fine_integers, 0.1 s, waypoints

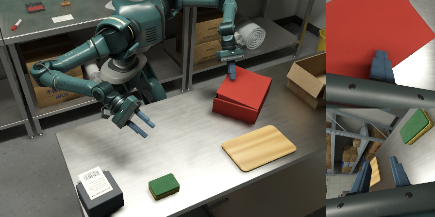R 362 -514 170, 91 -9 -41, -41 -47 -79, 36. L 503 4 114, 36 -38 -85, -70 -71 2, 0. Base. Camera 794 -1239 994, -35 67 -65, 89 46 0
36231,-51436,17049,-19289,12413,-13198,3600,50349,354,11414,26154,-10711,7332,0,0,0,0

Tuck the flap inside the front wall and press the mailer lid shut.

29606,-58227,16049,-16761,15554,-13043,3600,49815,79,9014,26145,-10736,7316,18,0,-6,-6
